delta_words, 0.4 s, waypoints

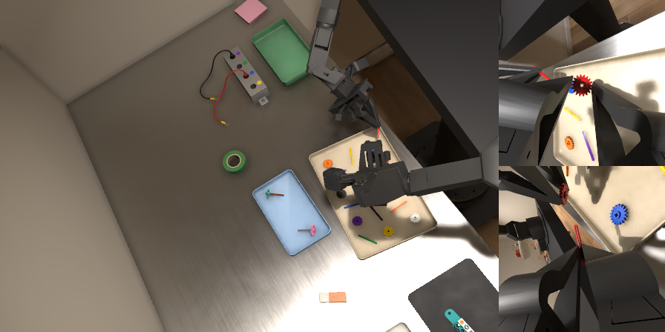R 61 1115 592, 66 53 -53, -54 83 17, 3. L 69 1124 495, 26 71 66, 3 67 -74, 25. Camera 1188, -21 89 41, 97 23 0

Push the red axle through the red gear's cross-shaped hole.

R right 2 down 3 away 6 tipnear 5 ccw 5 tipleft 5 close 3 L left 8 up 8 away 24 tipaway 13 cw 22 tipleft 22 close 10
